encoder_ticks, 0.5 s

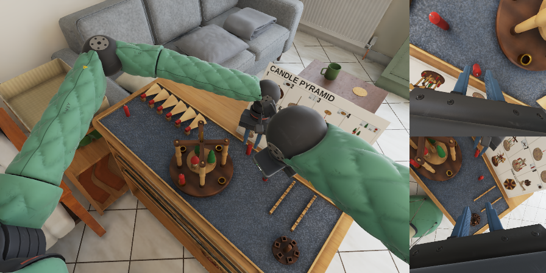R joints 144 43 -114 128 -70 70 9, 588 -102 1079, 35 10 -93, 88 -38 29, 30. L joints 106 29 -108 94 115 -82 74, 776 42 835, -20 -5 -98, -24 97 0, 30. Torso joints 453. Camera 245 -160 1566, 48 38 -79, 63 -77 2
3683,2540,750,3499,1247,2849,2153,30,3256,2374,822,3119,3354,1111,2892,30,453

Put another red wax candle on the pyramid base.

3683,2540,750,3499,1247,2850,2153,30,3244,2372,808,3122,3343,1132,2891,30,452
